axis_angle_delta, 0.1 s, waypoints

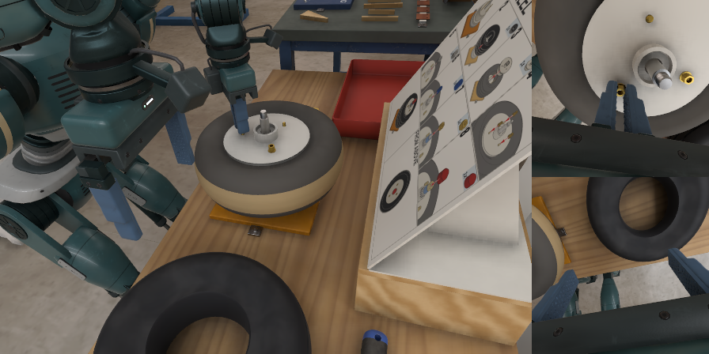R 457 -297 266, 1 -1 -100, 0 -100 1, 110. L 432 -12 162, 0 0 -100, 61 -79 0, 10. Base. Camera 685 -542 529, -29 70 -65, 95 30 -10

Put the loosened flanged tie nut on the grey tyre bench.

right position: 0.0 0.1 0.0; rotation: 0.71 0.70 -0.08 0.6
left position: 0.0 0.1 1.8; rotation: -0.03 -0.12 -0.99 0.6; gripper: 0.1
base: 0.0 0.0 0.0
